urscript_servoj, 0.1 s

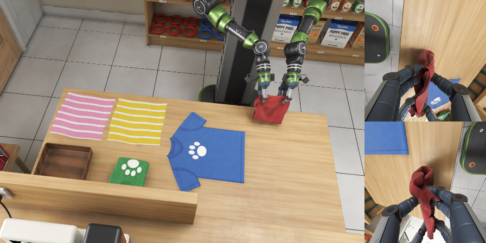R joints -50 -15 100 -55 -46 -102, 402 33 130, 35 18 -92, -93 0 -36, 0, tips 0 -7 142, 12 10 146, -12 10 145. L joints -25 -29 110 -46 -29 -116, 396 126 132, 37 -12 -92, 93 12 36, 3, tips 0 10 143, 12 -10 145, -12 -10 145. Torso joints 788. Base. Camera 1377 -333 1356, -56 0 -83, -6 100 4
servoj([-0.8813, -0.2598, 1.7427, -0.9538, -0.7986, -1.7790]) # right
rq_move(255) # right
set_thumb([0.000, -0.007, 0.142]) # right
set_index([0.012, 0.010, 0.146]) # right
set_middle([-0.012, 0.010, 0.145]) # right
servoj([-0.4321, -0.5042, 1.9165, -0.8071, -0.5143, -2.0212]) # left
rq_move(249) # left
set_thumb([0.000, 0.010, 0.143]) # left
set_index([0.012, -0.010, 0.145]) # left
set_middle([-0.012, -0.010, 0.145]) # left
set_torso([0.788])
set_base([0.000, 0.000, 0.0000])

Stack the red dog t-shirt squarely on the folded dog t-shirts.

servoj([-0.8008, -0.2209, 1.7991, -0.7319, -0.8254, -2.0279]) # right
set_thumb([0.000, 0.007, 0.136]) # right
set_index([0.012, -0.003, 0.140]) # right
set_middle([-0.012, -0.002, 0.140]) # right
servoj([-0.3714, -0.4555, 1.9726, -0.5253, -0.6035, -2.3263]) # left
rq_move(255) # left
set_thumb([0.000, -0.007, 0.135]) # left
set_index([0.012, 0.003, 0.139]) # left
set_middle([-0.012, 0.002, 0.140]) # left
